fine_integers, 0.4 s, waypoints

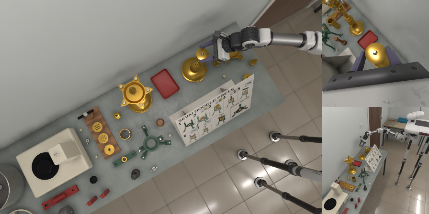R 872 362 1056, 29 59 -75, 89 -46 -2, 57. Base. Camera 657 694 2056, 9 -5 -99, -48 -88 0
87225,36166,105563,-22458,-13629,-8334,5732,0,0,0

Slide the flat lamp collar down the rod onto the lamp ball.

87176,36089,96109,-22481,-13631,-8306,4387,2,10,0
